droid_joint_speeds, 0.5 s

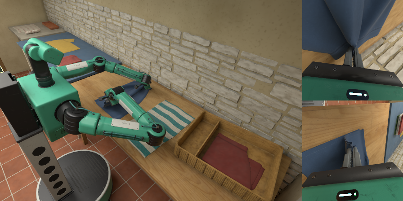R joints 74 48 -76 137 -95 55 -92, 382 -23 107, 1 70 -72, 0 72 70, 4. L joints 93 -7 -115 49 64 -84 38, 805 21 35, 49 52 -70, 20 71 67, 5. Torso joints 518. Base. Camera -120 -947 915, 57 55 -62, 72 -70 4

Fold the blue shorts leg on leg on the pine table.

[-0.29, 0.39, -0.09, -0.02, 0.09, -0.33, -0.58, 1.00, -0.04, -0.09, -0.06, -0.13, -0.03, -0.06, -0.10, 1.00, 0.000, 0.000, 0.000, 0.000]
